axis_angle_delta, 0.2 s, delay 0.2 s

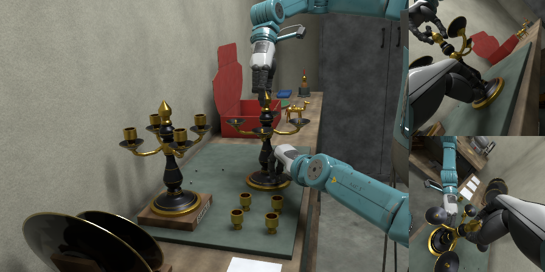R 436 -15 233, 0 -1 -100, 9 100 -1, 17, tips 15 24 125, 15 70 125, 7 43 73. L 404 20 48, 41 -49 -77, -49 59 -64, 0, tips 15 -41 124, 22 -51 125, 4 -49 125. Camera 288 810 408, 34 -89 -30, -94 -33 -8

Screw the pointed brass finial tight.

right position: -0.1 0.1 -0.1; rotation: 0.00 0.00 1.00 46.7; gripper: 1.7; thumb: 0.0 0.0 0.0; index: 0.0 -0.1 0.0; middle: -0.1 0.1 0.1
left position: 0.0 0.0 0.0; thumb: 0.1 -0.3 -0.1; index: -0.1 0.2 -0.1; middle: 0.0 0.0 0.0
